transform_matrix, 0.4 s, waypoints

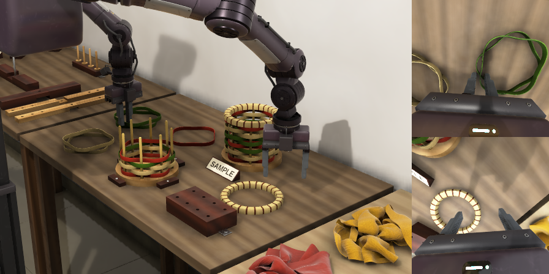R 540 -339 70, 0 0 -100, 71 -71 0, 84. L 471 311 27, 0 0 -100, 100 4 0, 19. Base. Camera -565 -1444 821, 56 73 -39, 79 -61 -1
right matrix: 0.708 0.706 0.002 0.540 0.706 -0.708 -0.003 -0.339 -0.001 0.004 -1.000 0.070; gripper: 0.084
left matrix: -0.041 0.999 0.001 0.471 0.999 0.041 0.000 0.311 0.000 0.001 -1.000 0.027; gripper: 0.019
base: 0.000 0.000 0.000

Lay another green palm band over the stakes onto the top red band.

right matrix: 0.708 0.706 0.002 0.540 0.706 -0.708 -0.002 -0.339 0.000 0.003 -1.000 0.070
left matrix: -0.032 0.999 0.000 0.471 0.999 0.032 0.000 0.311 0.000 0.000 -1.000 0.027; gripper: 0.000
